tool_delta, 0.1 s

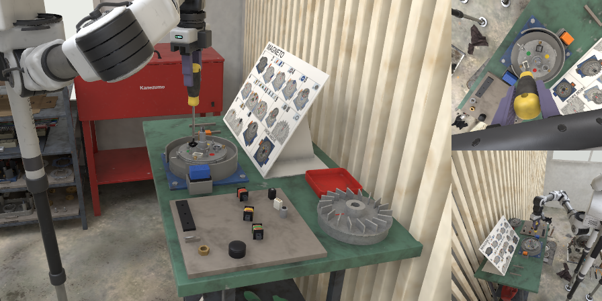R -73 278 980, 2 100 0, 40 -1 92, 31. Base. Camera 519, 1 43 90, 100 -2 0

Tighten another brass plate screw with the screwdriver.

R494491500499500446493 B500500500
